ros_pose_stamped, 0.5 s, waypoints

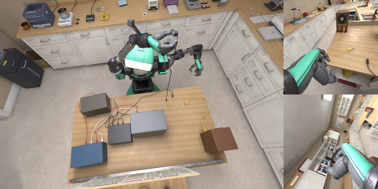R 448 151 750, 7 91 41, 100 -8 0, 1, tips 19 35 106, 18 56 108, 7 46 62, -10 43 55, -22 42 50. L 249 453 137, 26 -39 -88, -82 -57 1, 18, tips 17 -24 107, 17 -69 108, 6 -43 74, -10 -40 66, -21 -39 60. Base. Camera 853 -16 1110, -43 0 -90, 10 99 -5
right_pose: {position: {x: 0.4476, y: 0.1508, z: 0.7496}, orientation: {x: -0.399, y: -0.370, z: -0.615, w: 0.570}}
right_gripper: {position: 0.0010}
right_thumb: {thumb_x: 0.0189, thumb_y: 0.0348, thumb_z: 0.1063}
right_index: {index_x: 0.0185, index_y: 0.0561, index_z: 0.1083}
right_middle: {middle_x: 0.0066, middle_y: 0.0455, middle_z: 0.0623}
right_ring: {ring_x: -0.0101, ring_y: 0.0429, ring_z: 0.0552}
right_little: {little_x: -0.0224, little_y: 0.0415, little_z: 0.0503}
left_pose: {position: {x: 0.2493, y: 0.4530, z: 0.1374}, orientation: {x: 0.860, y: -0.450, z: 0.211, w: 0.114}}
left_gripper: {position: 0.0175}
left_thumb: {thumb_x: 0.0172, thumb_y: -0.0238, thumb_z: 0.1069}
left_index: {index_x: 0.0170, index_y: -0.0693, index_z: 0.1079}
left_middle: {middle_x: 0.0064, middle_y: -0.0433, middle_z: 0.0739}
left_ring: {ring_x: -0.0096, ring_y: -0.0400, ring_z: 0.0659}
left_little: {little_x: -0.0214, little_y: -0.0389, little_z: 0.0596}
base: {forward: 0.0000, left: 0.0000, turn_left: 0.000}

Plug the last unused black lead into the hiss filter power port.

right_pose: {position: {x: 0.4471, y: 0.1532, z: 0.7498}, orientation: {x: -0.400, y: -0.371, z: -0.615, w: 0.570}}
right_gripper: {position: 0.0000}
right_thumb: {thumb_x: 0.0196, thumb_y: 0.0468, thumb_z: 0.1002}
right_index: {index_x: 0.0203, index_y: 0.0457, index_z: 0.1021}
right_middle: {middle_x: 0.0066, middle_y: 0.0455, middle_z: 0.0624}
right_ring: {ring_x: -0.0099, ring_y: 0.0430, ring_z: 0.0558}
right_little: {little_x: -0.0220, little_y: 0.0415, little_z: 0.0504}
left_pose: {position: {x: 0.2495, y: 0.4535, z: 0.1368}, orientation: {x: 0.859, y: -0.454, z: 0.207, w: 0.114}}
left_gripper: {position: 0.0181}
left_thumb: {thumb_x: 0.0166, thumb_y: -0.0232, thumb_z: 0.1068}
left_index: {index_x: 0.0172, index_y: -0.0699, index_z: 0.1083}
left_middle: {middle_x: 0.0064, middle_y: -0.0434, middle_z: 0.0740}
left_ring: {ring_x: -0.0097, ring_y: -0.0400, ring_z: 0.0660}
left_little: {little_x: -0.0213, little_y: -0.0389, little_z: 0.0597}
base: {forward: 0.0021, left: -0.1253, turn_left: 0.000}
